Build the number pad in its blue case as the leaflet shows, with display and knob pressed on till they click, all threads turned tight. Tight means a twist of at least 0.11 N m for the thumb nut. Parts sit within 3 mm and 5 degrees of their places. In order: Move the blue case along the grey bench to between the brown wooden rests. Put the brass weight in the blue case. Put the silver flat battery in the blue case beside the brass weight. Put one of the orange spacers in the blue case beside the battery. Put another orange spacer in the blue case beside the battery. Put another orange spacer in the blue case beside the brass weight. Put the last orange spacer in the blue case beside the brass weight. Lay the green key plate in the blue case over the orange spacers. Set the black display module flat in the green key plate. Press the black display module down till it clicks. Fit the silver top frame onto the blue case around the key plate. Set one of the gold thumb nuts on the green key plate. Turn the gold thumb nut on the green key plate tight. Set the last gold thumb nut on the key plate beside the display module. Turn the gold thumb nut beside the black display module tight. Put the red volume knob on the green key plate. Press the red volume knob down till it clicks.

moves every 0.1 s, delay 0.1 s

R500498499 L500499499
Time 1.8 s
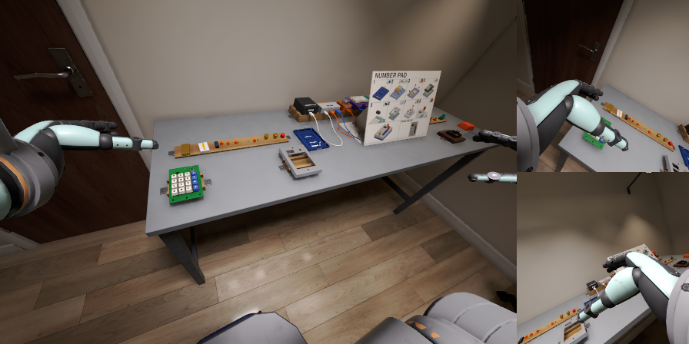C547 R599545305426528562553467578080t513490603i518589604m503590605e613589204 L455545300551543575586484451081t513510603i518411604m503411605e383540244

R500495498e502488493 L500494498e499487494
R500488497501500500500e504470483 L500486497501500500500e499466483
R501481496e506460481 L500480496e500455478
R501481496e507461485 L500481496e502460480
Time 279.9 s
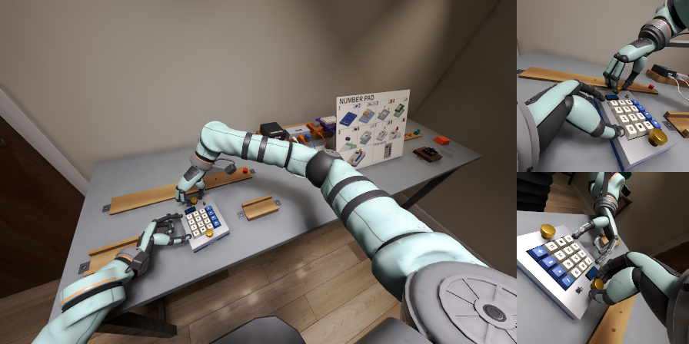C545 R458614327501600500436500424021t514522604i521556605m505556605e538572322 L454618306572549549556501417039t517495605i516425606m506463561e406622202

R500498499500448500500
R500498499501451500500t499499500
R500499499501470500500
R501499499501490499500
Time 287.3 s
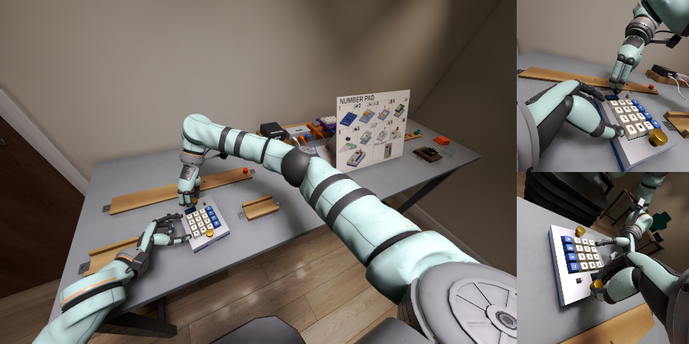C545 R457614327502600501451502413013t512527604i519552604m506553604e536571322 L454618306572549549556501417039t517496605i516425606m506463561e406622202

R501499499500554501500e546498507
R501499500500554501500
R501498500501554501500
R501498499501554501500
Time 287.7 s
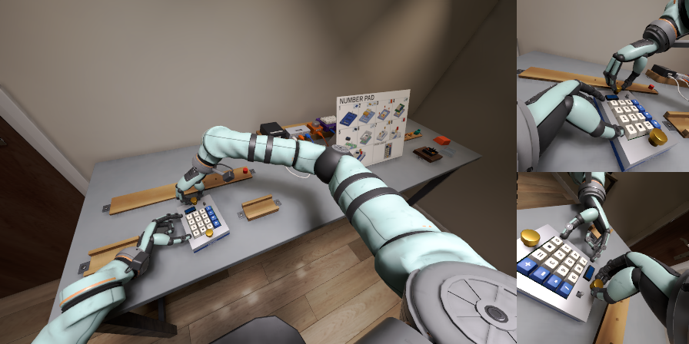C545 R458614327502600500403502477013t512527604i519553605m506553604e552567325 L454618306572549549556501417039t517495605i516425606m506463561e406622202

R500499499500553501500e502491501
R500499499500553500500
R500499500501554500500
R500499500501555500500
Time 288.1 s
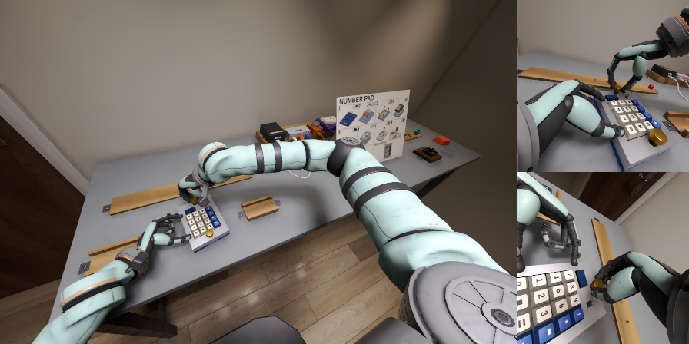C545 R457614327502600499416502555013t512528604i519553605m506553605e549564325 L454618306572549549556501417039t517495605i515425606m506463561e406622202

R500498500501555500500
R500498500502554499500
R501498500502550499500
R501498501502531499500
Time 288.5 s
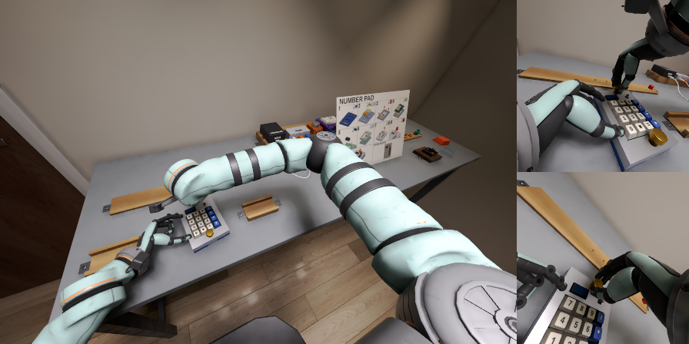C545 R457614327500600499473501596013t513527604i519553605m506553605e535561324 L454618306572549549556501417039t517495605i515425606m506463561e406622202

R501498501501511499500
hold
hold
hold
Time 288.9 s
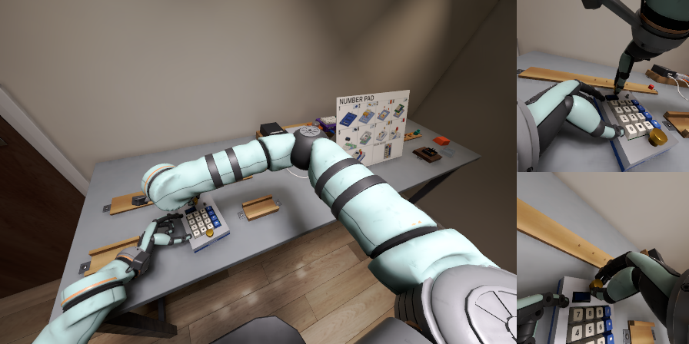C545 R457614327501600500501500600013t513527604i519553605m506552604e528557322 L454618306572549549556501417039t517495605i516425606m506463561e406622202

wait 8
Rt500509497i500495499m499496499
R501498500500496500500t500505499i500498500m500498500
R501498500500490500500t501500500i499500500m501500500
R501499501500480500500t500499500i499501500m500501500
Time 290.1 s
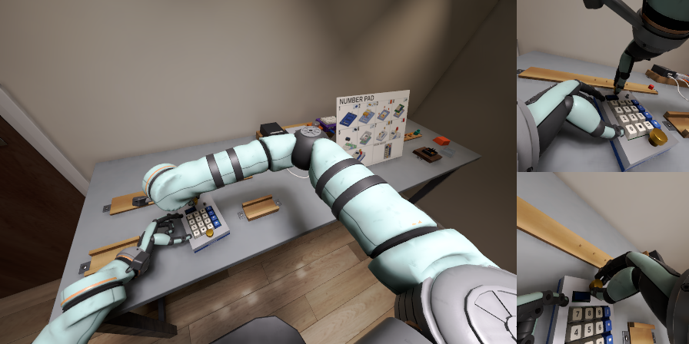C545 R457614327501600500494500600014t513526604i520553605m506553605e530558323 L454618306572549549556501417039t517496605i516425606m506463561e406622202

R501499500500470500500t500499500i500502500m500502500
R501499500499459500500t499498500i500503500m500503500
R501499500499451500500
R501499500500448500500i500501500e537507503
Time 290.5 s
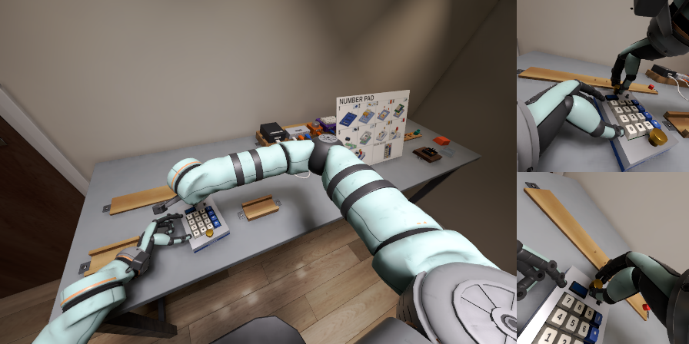C545 R457614327502600500440501580019t513524604i519556605m506555605e544564325 L454618306572549549556501417039t517495605i516425606m506463561e406622202

R501499500500448501500t500498500
R500498500499448501500m500501500
R500498500499448501500
R500498501499448501500
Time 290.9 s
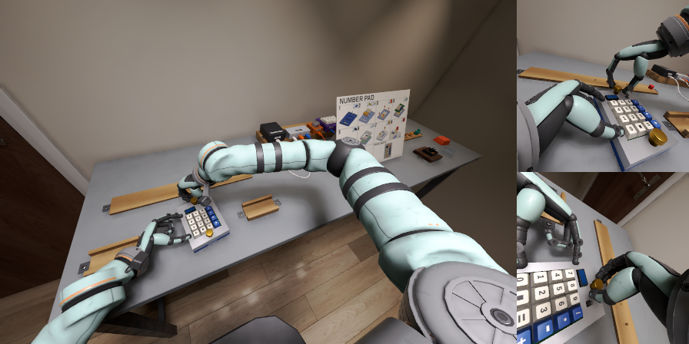C545 R458614327502600501403502523021t513522604i519556605m506556605e552565325 L454618306572549549556501417039t517495605i515425606m506463561e405622202

R500499501499448500500t499499500i500501500m499501500
R500499500499447500500
R500499499499447500500
R500498499499448500500
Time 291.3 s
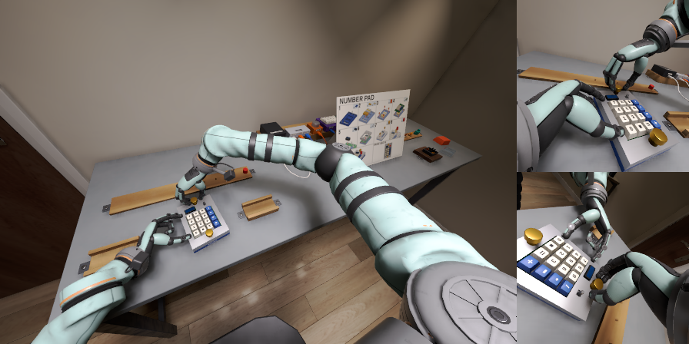C545 R458614327502600500421501438023t513522604i519557605m505557605e544569324 L454618306572549549556501417039t517496605i516425606m506463561e406622202

R500498499499448500500
R500499499500447500500
R500499499500451500500
R500498499500470500500
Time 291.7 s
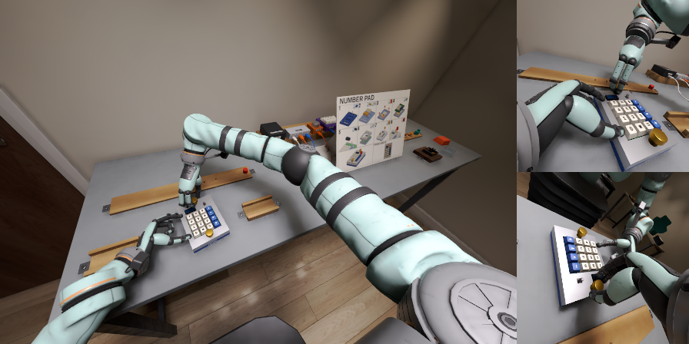C545 R458614327500600499479499402023t512522604i519557605m505557605e527568320 L454618306572549549556501417039t517496605i516425606m506463561e406622202

R500498500501489499500
hold
hold
hold
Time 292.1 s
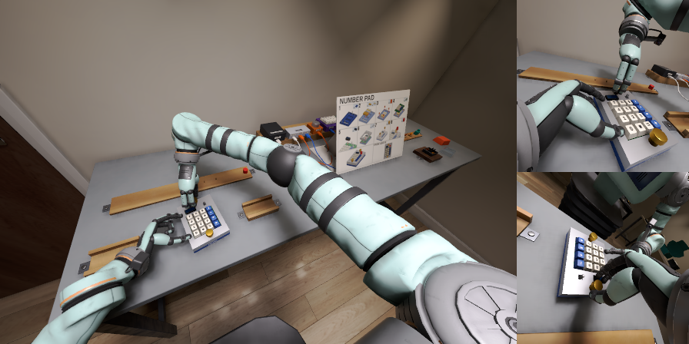C545 R458614327501600500497500400023t512522604i519557605m505557605e519566317 L454618306572549549556501417039t517496605i516425606m506463561e406622202

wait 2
R501499499500501500500t500503500i501498500m500498500
R501499499500502500500t500505500i501496500m500496500
R501499500500503500500t500505500m500496500e502506500
R501499500500505500500i500496500m500496500e504507500
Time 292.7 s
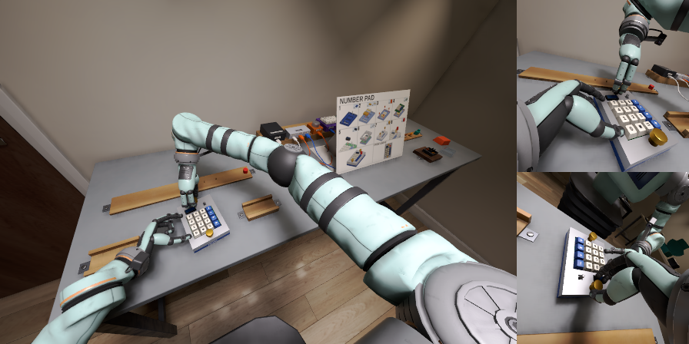C545 R458614327501600500495500400018t513524605i520555605m505555605e520567318 L454618306572549549556501417039t517496605i516425606m506463561e406622202

R501499499500513500500t501503499i499500500m500499500e513507504
R501499499501524500500t501507498i499498500m500498499
R501499500501537500500t501508497i499499499
R501499500500548500500t501508498i500498499m500497499
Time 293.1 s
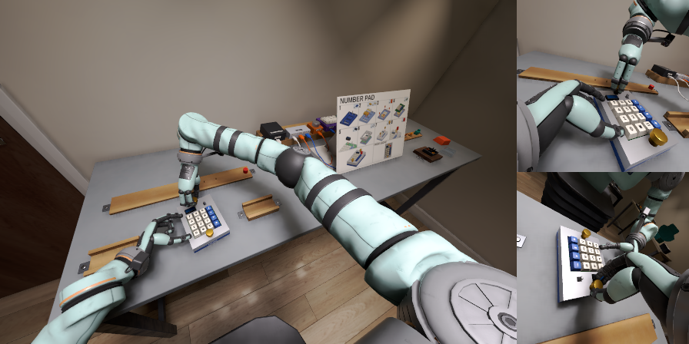C545 R458614327501600501474501403015t512526604i520553605m505553605e526569320 L455618306572549549556501417039t517496605i516425606m506463561e406622202

R501499499500553501500t501509498i500497499
R501499499501554501500t502509497i499496499m500495498
R501499499500554501500i499496499
R500499499500554501500t502510497i499494498m500494497
